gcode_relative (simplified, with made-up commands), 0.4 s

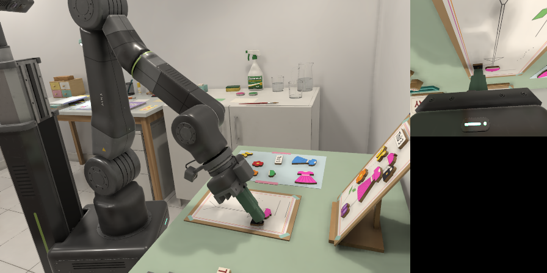R 451 -226 24, 51 -19 -84, 35 94 1, 0. Base. Camera 414 -759 391, -10 94 -33, 99 7 -10

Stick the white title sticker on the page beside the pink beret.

G91 G1 X14.0 Y44.9 Z20.7 A0.0 B0.1 C1.3 S50.1
